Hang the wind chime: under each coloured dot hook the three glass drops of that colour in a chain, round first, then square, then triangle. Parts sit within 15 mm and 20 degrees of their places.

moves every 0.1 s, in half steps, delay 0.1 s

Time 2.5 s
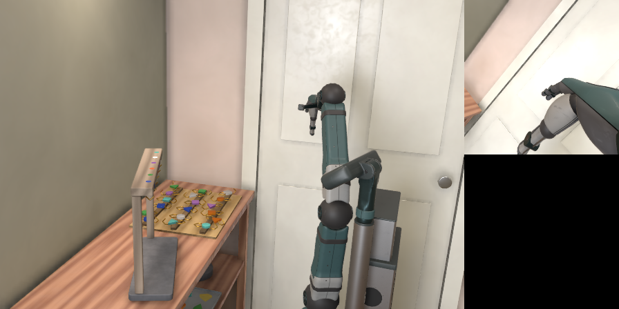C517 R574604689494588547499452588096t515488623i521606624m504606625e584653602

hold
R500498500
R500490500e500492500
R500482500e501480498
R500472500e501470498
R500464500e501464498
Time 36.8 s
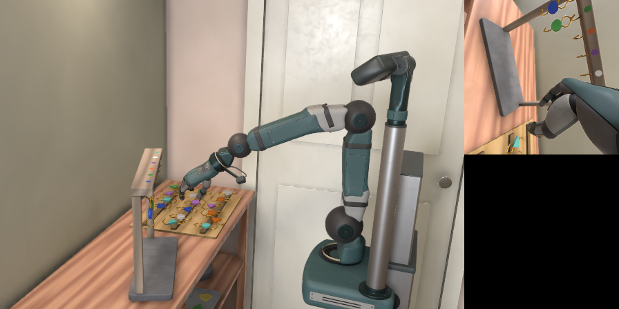C517 R475656635477588541407492464025t515520624i515574625m507544574e597583614

R536546649461574509500
R538544651461574509500
R538544651461574509500
R540542652462574510500
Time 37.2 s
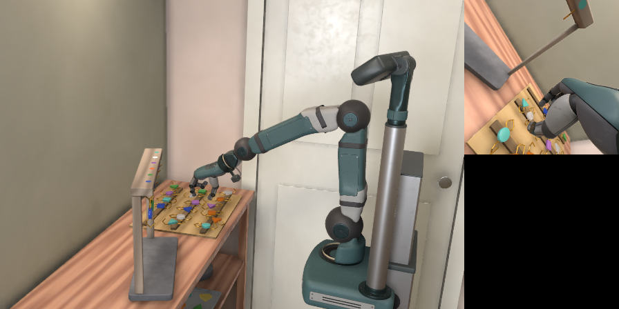C517 R483665662488597523403483519025t515520624i515574625m507544574e593583615

R541538654462574512500
R541534654462574512500
R541532654462574510500
R541530653462572510500
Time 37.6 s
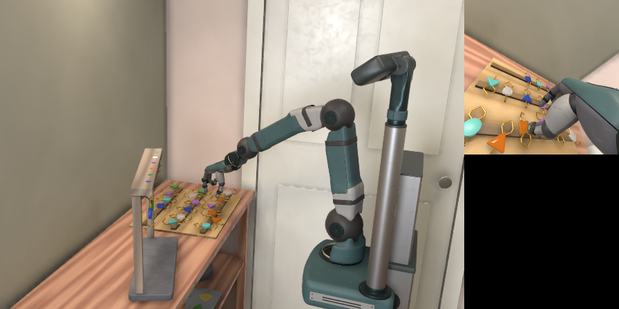C517 R490673690486599501428489569025t515520624i515574625m507544574e583584623

R539530641465566509500
R534530625471556509500
R529532599478544507500
R524534576483534505500
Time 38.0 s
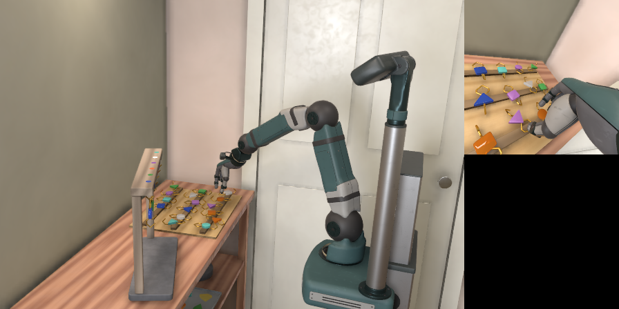C517 R496679716477596486465505593025t515520624i515574625m507544574e575588636

R516532550490522503500
R511528529495512502500
R506518513
hold
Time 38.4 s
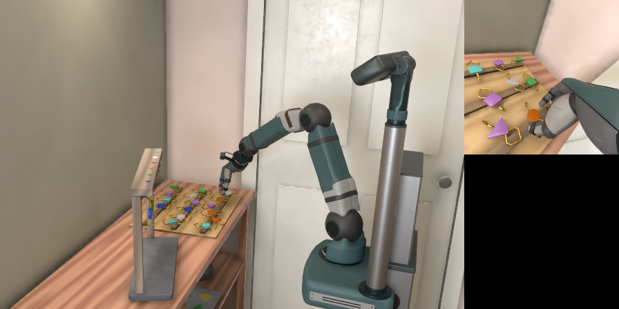C517 R498685724473595483478511597025t515520624i515574625m507544574e571592644

hold
hold
R497508501502500501500
R496518505503500503500
R494526504505500504500
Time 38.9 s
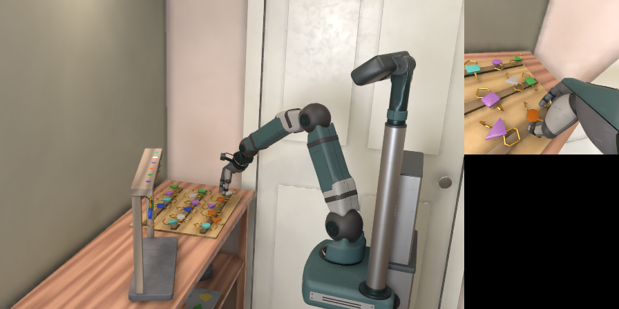C517 R498686725473595483478511597025t515520624i515574625m507544574e570592645

R496526505
R497522503
R497518501502500501500
R500514500
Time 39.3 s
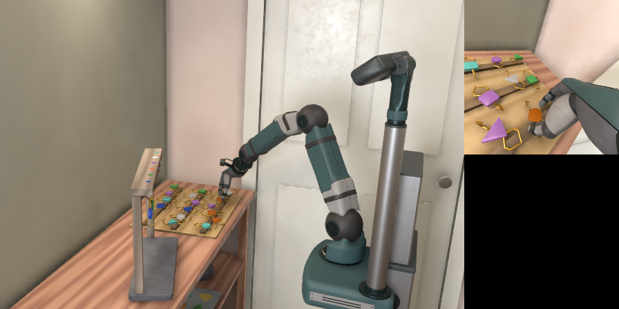C517 R497691726471595485478508597025t515520624i515574625m507544574e569593647

R500510500
hold
hold
Rt500506500i500494500
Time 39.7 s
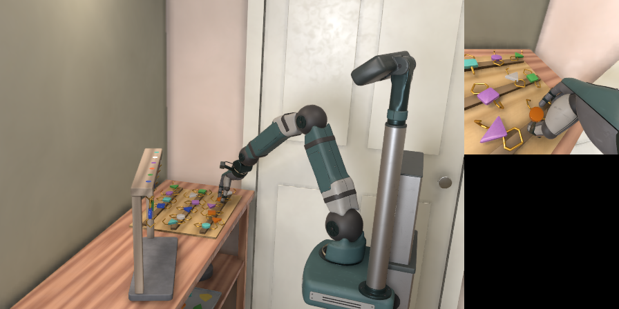C517 R497693726471595486478508597025t515520624i515574625m507544574e568594648

Rt500512500i500488500
Rt500502500i500498500
Rt500505499i500497499m500500498
Rt500505499i500497499m500500497
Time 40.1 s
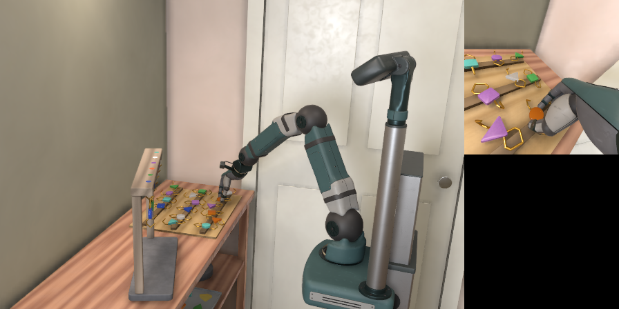C517 R497693726471595486478508597018t515524624i515569625m507544574e568594648

Rt500506499
Rm500500497
Rm500500497
hold
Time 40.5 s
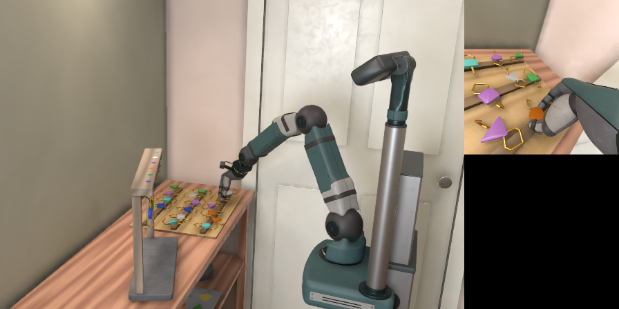C517 R497693726471595486478508597016t515525624i515567625m507544570e568594648

hold
R500490500
R499478496503496499500
R495460483507488498500
R490450469512480496500
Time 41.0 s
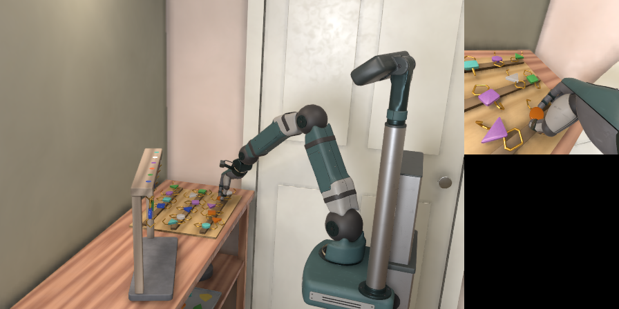C517 R497691726471595486477507597015t515526624i515567625m507544569e569593647

R483448447520468492500
R477452428526456488500
R473460410533446486500
R467468397539438486500
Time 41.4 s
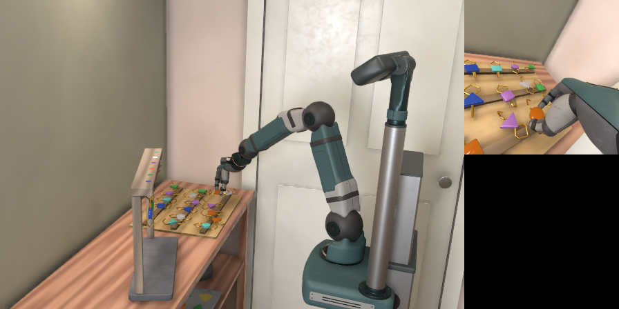C517 R495681716478597493456497590015t515526624i515567625m507544569e573589638

R463472389541434485500
R462474385544432484500
R459472382544432484500
R457468376542432483500
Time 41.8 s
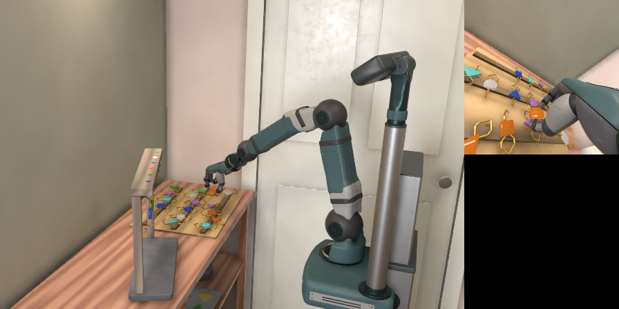C517 R488674693488598518417480552015t515526624i515567625m507544569e582584624

R454464373542432483500
R454460373540432482500
R451454370540432482500
R449450367540430482500
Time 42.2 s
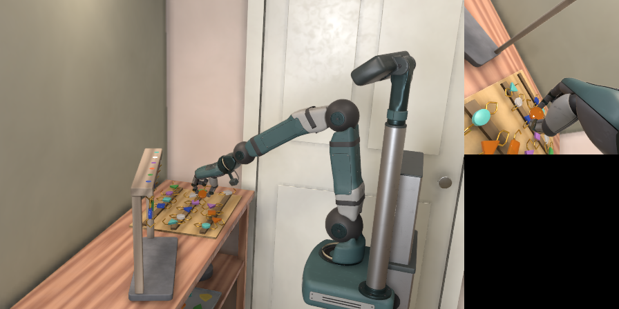C517 R480667673486591539402482507015t515526624i515567625m507544569e587583619

R454450365540430482500
R461450363540430482500
R472450365538430482500
R482450366538430482500
